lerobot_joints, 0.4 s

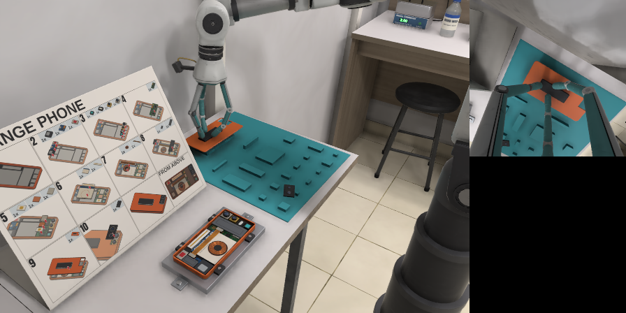R joints 73 28 -87 66 -98 75 -49, 617 -93 52, 0 8 -100, -7 -99 -8, 24, tips 0 -20 199, 15 10 201, -15 9 201. Torso joints 434. Base. Camera 50 680 626, 43 -70 -56, -84 -54 3
{"j1.pos": 72.8, "j2.pos": 28.3, "j3.pos": -87.3, "j4.pos": 65.6, "j5.pos": -98.5, "j6.pos": 75.4, "j7.pos": -48.8, "grip.pos": 14, "thumb_x.pos": 0.0, "thumb_y.pos": -20.2, "thumb_z.pos": 199.4, "index_x.pos": 15.3, "index_y.pos": 9.6, "index_z.pos": 200.8, "middle_x.pos": -14.6, "middle_y.pos": 9.0, "middle_z.pos": 200.8, "t1.pos": 433.8, "forward.pos": 0.0, "left.pos": 0.0, "turn_left.pos": 0.0}

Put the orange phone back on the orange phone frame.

{"j1.pos": 72.4, "j2.pos": 31.9, "j3.pos": -88.3, "j4.pos": 76.7, "j5.pos": -100.3, "j6.pos": 75.5, "j7.pos": -41.0, "grip.pos": 5, "thumb_x.pos": 0.0, "thumb_y.pos": -20.2, "thumb_z.pos": 199.4, "index_x.pos": 3.9, "index_y.pos": 8.0, "index_z.pos": 198.0, "middle_x.pos": -3.2, "middle_y.pos": 7.7, "middle_z.pos": 197.5, "t1.pos": 433.8, "forward.pos": 0.1, "left.pos": 0.0, "turn_left.pos": 0.0}
